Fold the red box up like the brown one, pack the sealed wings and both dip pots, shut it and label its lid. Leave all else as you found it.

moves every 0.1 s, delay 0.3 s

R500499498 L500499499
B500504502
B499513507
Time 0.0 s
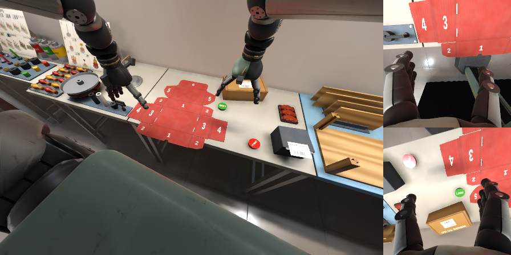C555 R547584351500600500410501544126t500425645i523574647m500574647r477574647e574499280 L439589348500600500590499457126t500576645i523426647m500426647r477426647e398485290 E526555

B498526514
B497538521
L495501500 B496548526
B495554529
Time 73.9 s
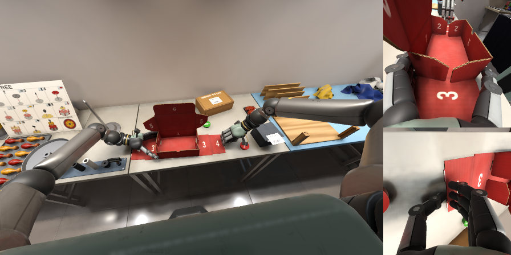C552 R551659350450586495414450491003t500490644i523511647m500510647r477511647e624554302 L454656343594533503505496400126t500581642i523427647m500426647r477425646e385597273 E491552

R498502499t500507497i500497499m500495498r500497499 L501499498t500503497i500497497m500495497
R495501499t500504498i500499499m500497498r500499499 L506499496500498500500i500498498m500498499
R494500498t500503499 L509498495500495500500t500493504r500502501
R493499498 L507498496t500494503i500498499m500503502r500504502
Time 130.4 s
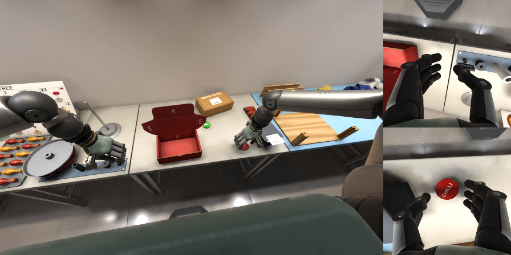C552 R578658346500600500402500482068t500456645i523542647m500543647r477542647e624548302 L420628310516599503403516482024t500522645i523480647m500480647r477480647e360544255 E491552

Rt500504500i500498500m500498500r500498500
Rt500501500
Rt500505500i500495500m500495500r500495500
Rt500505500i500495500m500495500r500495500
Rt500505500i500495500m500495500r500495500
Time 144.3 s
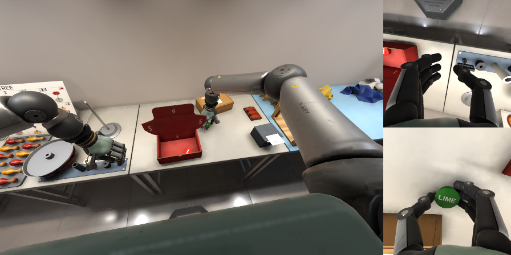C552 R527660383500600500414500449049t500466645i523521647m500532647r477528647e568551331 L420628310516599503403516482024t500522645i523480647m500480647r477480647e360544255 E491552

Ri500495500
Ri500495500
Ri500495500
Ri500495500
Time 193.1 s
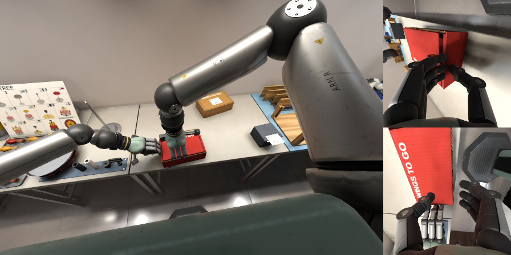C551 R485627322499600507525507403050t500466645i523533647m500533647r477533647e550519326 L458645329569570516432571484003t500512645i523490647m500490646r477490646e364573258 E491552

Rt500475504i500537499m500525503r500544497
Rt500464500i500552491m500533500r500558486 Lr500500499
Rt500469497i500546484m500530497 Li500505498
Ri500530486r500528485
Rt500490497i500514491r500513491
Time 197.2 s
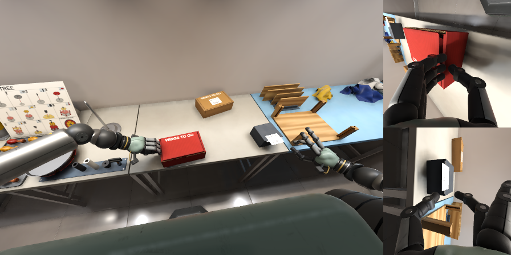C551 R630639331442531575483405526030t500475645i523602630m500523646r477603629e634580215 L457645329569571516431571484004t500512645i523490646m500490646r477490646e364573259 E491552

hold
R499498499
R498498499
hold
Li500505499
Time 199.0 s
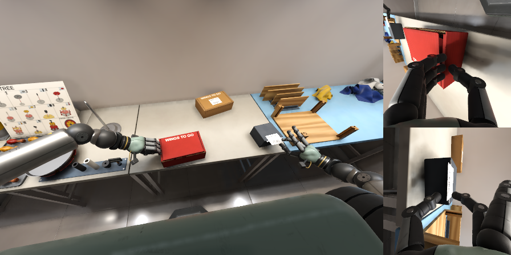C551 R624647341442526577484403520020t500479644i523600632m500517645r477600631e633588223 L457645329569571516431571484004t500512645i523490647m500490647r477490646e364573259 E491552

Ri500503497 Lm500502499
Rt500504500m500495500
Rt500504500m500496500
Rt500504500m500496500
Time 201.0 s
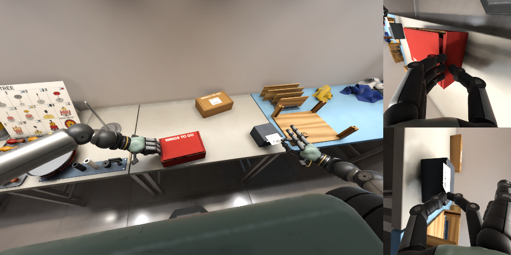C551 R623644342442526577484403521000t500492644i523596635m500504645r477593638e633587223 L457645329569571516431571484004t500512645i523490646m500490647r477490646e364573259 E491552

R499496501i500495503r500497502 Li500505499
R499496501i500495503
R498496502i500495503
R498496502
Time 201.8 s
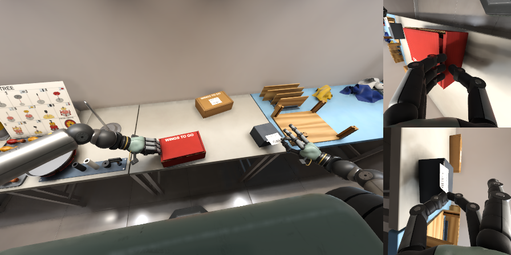C551 R622643342442527577484404521000t500493643i523584643m500504646r477588641e633587222 L457645329569571516431571484004t500512645i523490647m500490647r477490646e364573259 E491552

R498495502
hold
R498495502
Ri500499500m500467476
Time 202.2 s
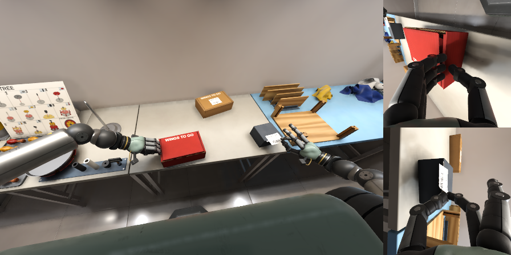C551 R622643342442527577484404522000t500493643i523583643m500504646r477588641e633587222 L457645329569571516431571484004t500512645i523490647m500490647r477490646e364573259 E491552

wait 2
Ri500497501
hold
Ri500496501 Lm500501499
hold
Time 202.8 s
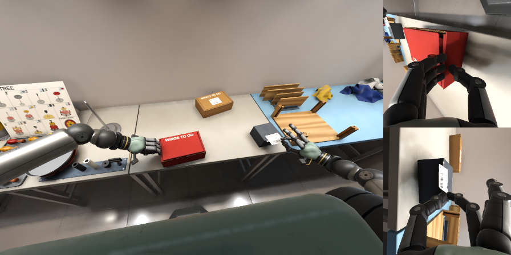C551 R622643342442527577484404522000t500493643i523580644m500504646r477588641e633587222 L457645329569571516431571484004t500512645i523490647m500490647r477490646e364573259 E491552

Li500505498
Lm500501500
hold
Rt500519489m500466476
Li500505499r500500501
hold
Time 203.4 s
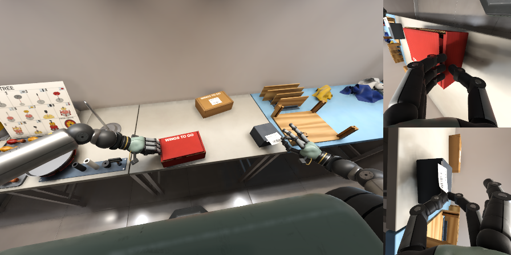C551 R622642343442526577484404521000t500493643i523577645m500504646r477588641e633587222 L457645329569571516431571484004t500512645i523490646m500490646r477490646e364573259 E491552

hold
Lm500502500r500501500
hold
R499496500
R499492500
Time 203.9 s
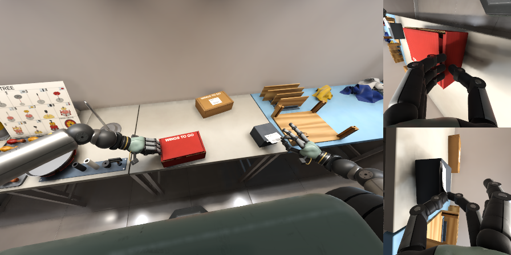C551 R622642343442526577484403521000t500493643i523577645m500504646r477588641e633587222 L457645329569571516431571484004t500512645i523489647m500489647r477489647e364573259 E491552

R499488498497500499500
R499485497492500498500 Li500506498
R499479496487500497500
R500475495483500496500e510474500
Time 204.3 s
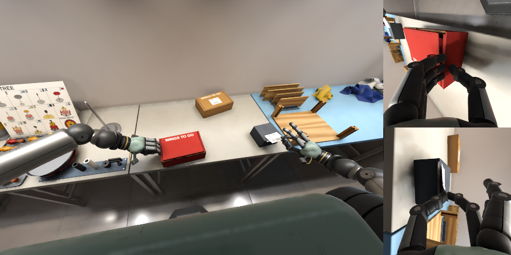C551 R622640343442526577484403520000t500493643i523577645m500504646r477588641e634587222 L457645329569571516431571484004t500512645i523490647m500490647r477490647e364573259 E491552

R499475495477499494500e513469509
R498478497472499492500
R495482498470500492500 Lr500501499
R492484499470500492500
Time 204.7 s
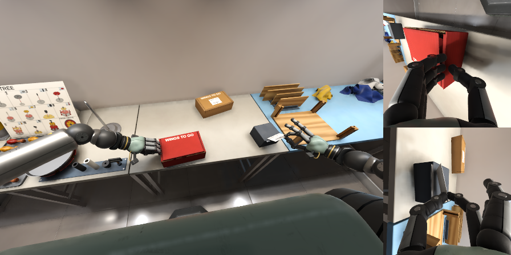C551 R622633341444542571480409537000t500493643i523577645m500504646r477588641e637578220 L457645329569571516431571484004t500512645i523490647m500490647r477490647e364573259 E491552

R478487501476501494500
R459491503484502496500
R447494503491502498500e502496521 Lr500501500
R443496503e501500517
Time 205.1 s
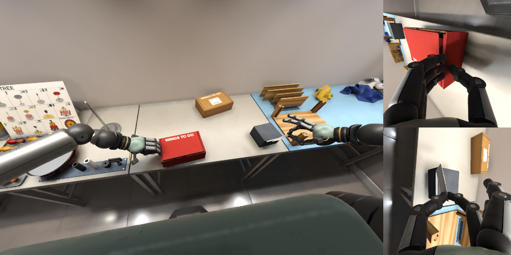C551 R621625340450574546471436571000t500493643i523577645m500504646r477588641e643563233 L457645329569571516431571484004t500512645i523490647m500490647r477490646e364573259 E491552

R441498504499502500500e501497517
R441499504e501493521
R441498505500502500500e500491526 Lm500502499e501499503
R441498505500502500500 Lr500501500
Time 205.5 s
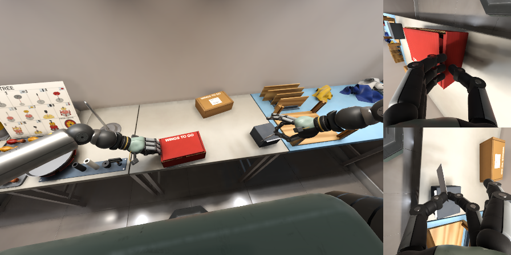C551 R601623341455582535470449581000t500493643i523577645m500504646r477588641e645560243 L457645329569571516431571484004t500512645i523490646m500490647r477490646e364573259 E491552

R442498504500503501500
R442498503 Li500505499
R442498504500502500500
R441498504500502500500
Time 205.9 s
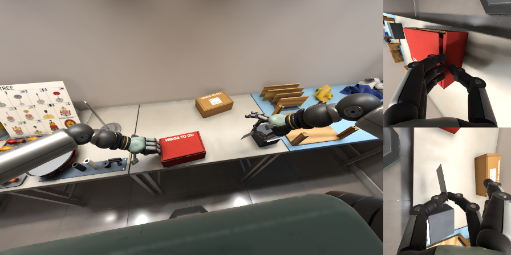C551 R575622343457583536473450582000t500493643i523577645m500504646r477588641e645555255 L457645329569571516431571484004t500512645i523490646m500490647r477490646e364573259 E491552

R442498504500502501500e475478559
R442498504499502501500e469476560
R442498504499503500500e460478562
R442498504e455482558
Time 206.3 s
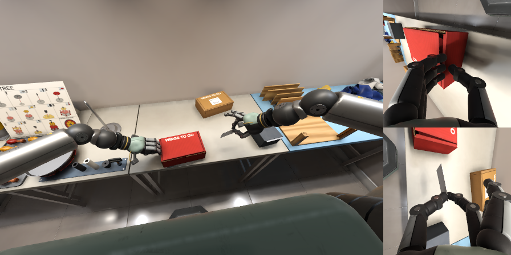C551 R550622345458583537476451583000t500493643i523577645m500504646r477588641e640547276 L457645329569571516431571484004t500512645i523490647m500490647r477490646e364573259 E491552

R445499502500502501500e453486550
R450501500501502501500e454490542 Lr500501500
R458503498
R466504497
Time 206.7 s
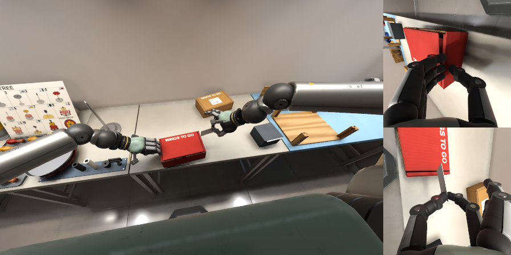C551 R525622347459583537479452585000t500493643i523577645m500504646r477588641e623538302 L457645329569570516431571484004t500512645i523490647m500490647r477490647e364573259 E491552

R470506495501501500500 Li500506498
R472508493502501500500
R473507493e470502516 Lm500503500
R475507493501500501500e469501514
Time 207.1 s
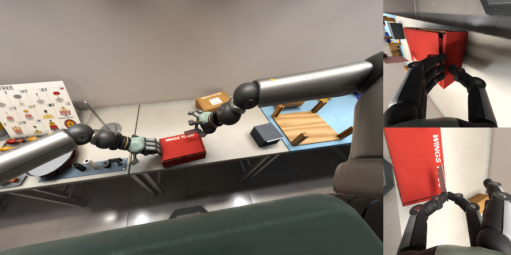C551 R507623347460583539481451585000t500493643i523577645m500504646r477588641e606535317 L457645329569570516431571484004t500512645i523489647m500490647r477490647e364573259 E491552

R483504495t500519490m500465475
hold
R500500499501500500500 Lm500503499
R502500500 Li500507498
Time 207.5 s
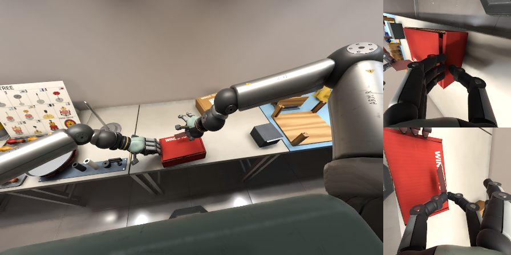C551 R494626345460582541481449584000t500493643i523577645m500504646r477588641e591536325 L457645329569570516431571484004t500512645i523490647m500490647r477490647e364573259 E491552

hold
hold
hold
hold
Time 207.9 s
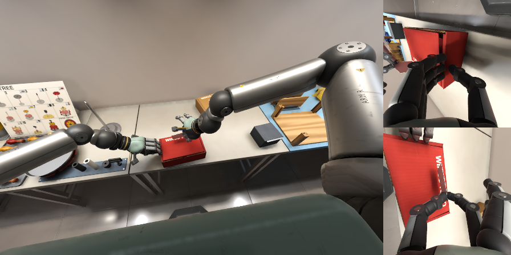C551 R493627344460582542481448584000t500493643i523577645m500504646r477588641e589536326 L457645329569570516431571484004t500512645i523490647m500490647r477490647e364573258 E491552

R502500499 Li500507497
Lr500502499
Lm500503499
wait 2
R502507498 L500506499r500501500
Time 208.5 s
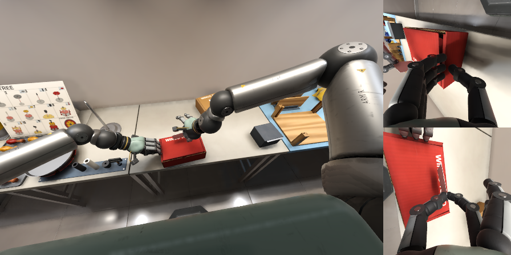C551 R493627344460582542482448584000t500493643i523577645m500504646r477588641e590536325 L457645329569570516432571484004t500512645i523490647m500490647r477490647e364573259 E491552

R504514496499500500500 L500508499i500506498
R504515494496499500500
R504513494493499500500
R504512493489498499500
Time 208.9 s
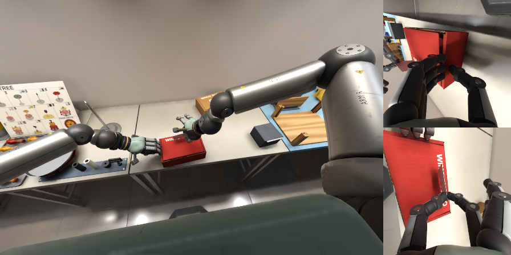C551 R494629344460582541481449584000t500493643i523577645m500504646r477588641e590537326 L458645329569570516432571484004t500512645i523490646m500490646r477490647e364573259 E491552

R503511492485497498500
R503510492483497498500e500498500
R503510492483497498500e498500501
R502509493483497497500e493503503
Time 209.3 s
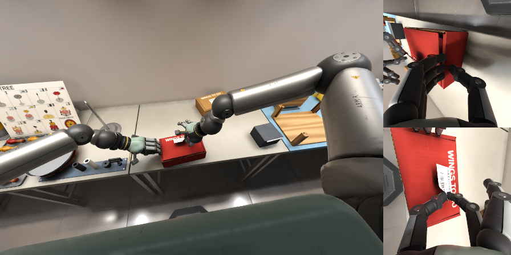C551 R495635340460587529479460589000t500493643i523577645m500504646r477588641e592541326 L457645329569570516432571484004t500512645i523490647m500490647r477490647e364573259 E491552

R502509494484497497500e491503504
R502508496488497498500e493504503
R501507497492498499500
R501508497
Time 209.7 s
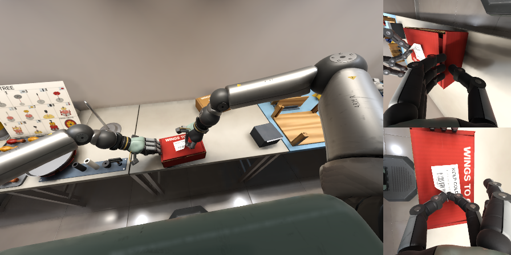C551 R496640337463593505474485595000t500493643i523577645m500504646r477588641e590541326 L457645329569570516432571484004t500512645i523489647m500490647r477490647e364573259 E491552

R501508498t500515493m500473483
R502506497499500500500t500505498m500490496 Li500508497
R502506496t500499500m500500501 Lr500502499
R502506495498500499500m500501500
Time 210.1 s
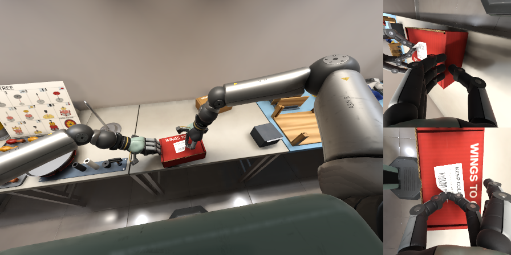C551 R496642336464593495472494596000t500493643i523577645m500504646r477588641e589543327 L457645329570570516432571484004t500512645i523489647m500490647r477490647e364573259 E491552

R502505495m500499499
R502504496499499499500m500498499
R501503496t500498500i500503499m500500499r500502499
R502502496499500499500t500494500i500506497m500504499r500503498
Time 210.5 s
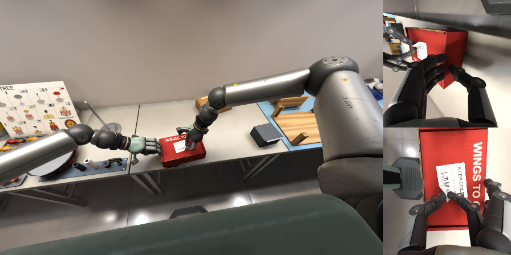C551 R496643335464593493472496596000t500491643i523577645m500508647r477588641e589543327 L457645329570570516432571484004t500512645i523490646m500490646r477490646e364573259 E491552

R502502495498500499500t500495500i500510495m500502499r500506496
R502501495t500491501i500511494m500506500r500507495 Li500508498
R502501495499500500500t500490502i500511494m500506501r500506495 Lm500504499
R502501495499500500500t500486502i500510493m500511502r500508494
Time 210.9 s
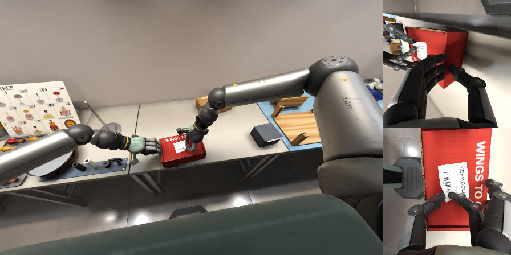C551 R497643334465593492471498596003t500489643i523581643m500510645r477590640e589543327 L457645329570570516432571484005t500512645i523489646m500489647r477489646e364573259 E491552

R502501495t500482502i500509493m500515502r500507494 Lm500505499r500503500
Rt500479501i500508494m500518502r500508493
Rt500481500i500505497m500517501 L499507498i500509497r500504499
Rt500485500i500503498m500515502 Lm500506498r500505498
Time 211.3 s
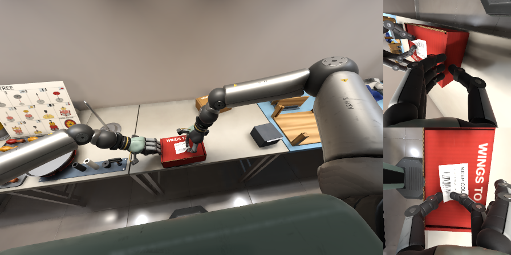C551 R497643332465593490471500596014t500482644i523594636m500514645r477596635e589544327 L458645329570570516432571484005t500512645i523489647m500489647r477489647e364573259 E491552

R501501501500500500500t500499500i500502498m500512502
Rt500508500 Li500510497m500507497
Rt500511500r500504496 Lr500499500
Rm500509503 Lr500498501
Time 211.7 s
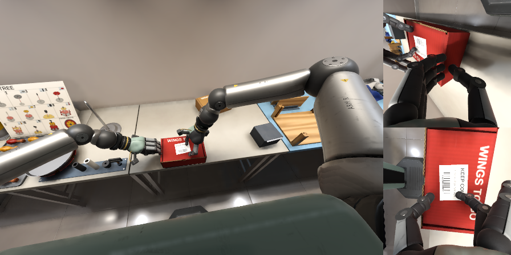C551 R497643332465593489471500596043t500464645i523601631m500525645r477599632e589544327 L457645329569570516432571484005t500512645i523489647m500488648r477491646e364573259 E491552

Rt500505500
Rm500508503 Lm500508497
Rm500508503 Lr500499500
R500498503500500499500m500508503 Lm500508496r500498500
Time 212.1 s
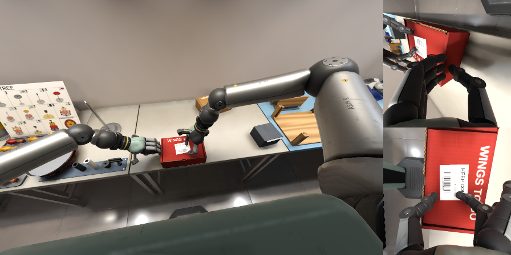C551 R497643332465593489471500596035t500473645i523602629m500525645r477600632e589544327 L457645329570570516432571484005t500512645i523489647m500489647r477491646e364573259 E491552

R499493506500499498500m500508503
R497493514501499496500m500505502 Li500510497m500508496r500499500
R495497522501498495500m500496499e477490506
R494503521501498495500m500492498 Lm500508497
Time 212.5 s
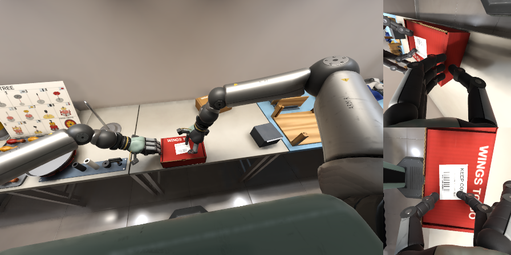C551 R498642332466593489470501596037t500474645i523602629m500529648r477599632e589543327 L457645329570570516432571484005t500512645i523489647m500489647r477490646e364573259 E491552

R493507511 Li500510497
R488506501 Li500511497
R481504495m500498500 Lm500509497
R475503492500499499500m500500501
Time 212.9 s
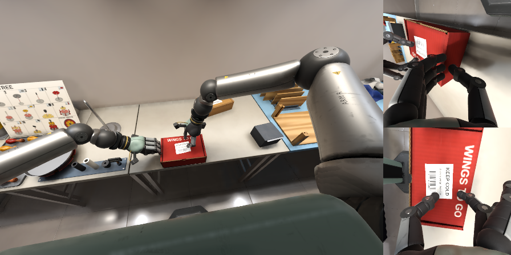C551 R495641340472595489468502595034t500475645i523602629m500527647r477599632e581539329 L458644329570570516432572484005t500512645i523489647m500489647r477490646e364572259 E491552

R474503491
R482500491500500500500m500503502
R495495491m500505502
R514494493e514494498
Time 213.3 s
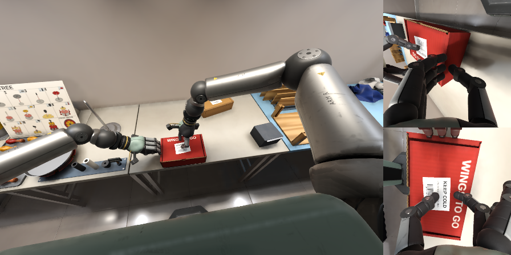C551 R487642339473596489467501595028t500475645i523602629m500520645r477599632e573541331 L457644329570570516432571484004t500512645i523490647m500490646r477490646e364572259 E491552

R532496495m500502500e527493494
R535500497m500500499 Li500511496
R527505498
R510505499m500499500
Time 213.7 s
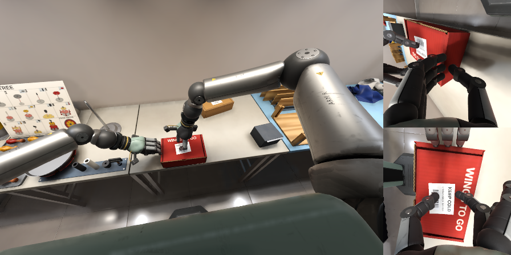C551 R488641336473596490468501595032t500475645i523602629m500524647r477599632e573541331 L458645329570570516432572484004t500512645i523490647m500490647r477490646e365573259 E491552

R494506496 Li500510496
R482504494
R476503492
R474502492
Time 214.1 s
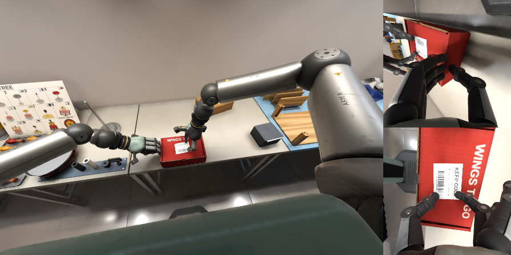C551 R496642335472596490468501595031t500475645i523602629m500523646r477599632e582540329 L457644329570570516432571484004t500512645i523490647m500490646r477490646e364572259 E491552

R473502492m500504502e473502505 Li500509496
R479494493
R489482494m500505502 Lm500507497
R496481497m500502500
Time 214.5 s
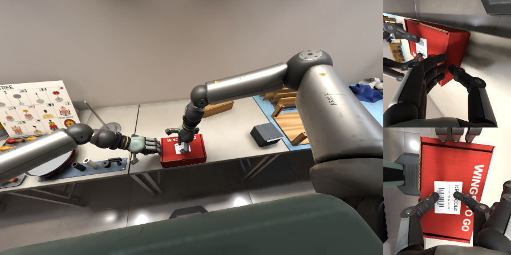C551 R487642333473596490468501595028t500475645i523602629m500520645r477599632e574541331 L458644329570570516432572484004t500512645i523490647m500490646r477490646e364573259 E491552

R499490499m500500499
Lm500508497
Rm500499500
hold
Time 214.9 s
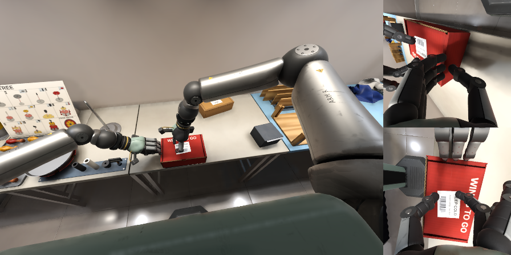C551 R482637331473596490468501595032t500475645i523602629m500525647r477599632e570539331 L458645329570570516432572484004t500512645i523490647m500490646r477490646e364573259 E491552

Li500510496
R501497499r500503497 L499505498
R502487499t500501500r500504496 L498495498
R504477499500498500500 L495483496499500503500t500503500i500507496m500506497r500498500
R512474497502492500500r500504496e510480495 L488472491499501505500t500506500i500498499m500494501r500494500
R523476494504487500500 L481469482499501508500t500509500i500485503m500486502r500491500
